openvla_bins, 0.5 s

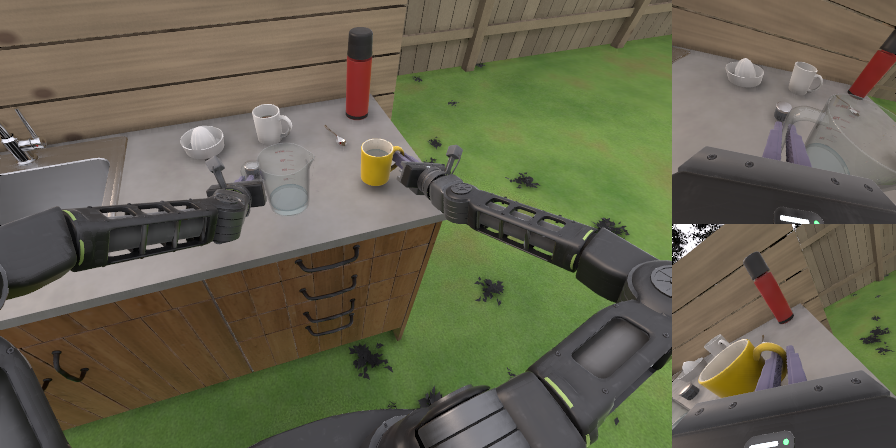R 166 -176 897, -33 -52 79, 92 -1 38, 12. L -215 -103 825, -8 -36 93, 99 -12 4, 9. Camera 631, 0 -66 -75

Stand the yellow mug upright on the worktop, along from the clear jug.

128 128 128 128 128 128 0 128 128 128 128 128 128 77
